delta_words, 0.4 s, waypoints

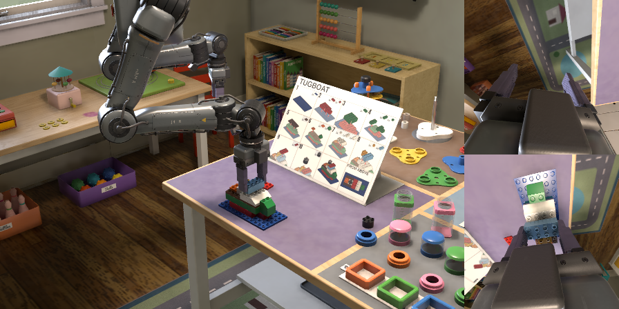R 28 853 1576, 0 100 0, -75 0 -66, 63. L -79 813 2152, 0 100 0, 17 0 -99, 94. Base. Camera 952, -2 44 90, 100 3 0

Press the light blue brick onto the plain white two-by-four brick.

R left 3 down 6 away 1 tipaway 0 close 10 L right 0 B500500500
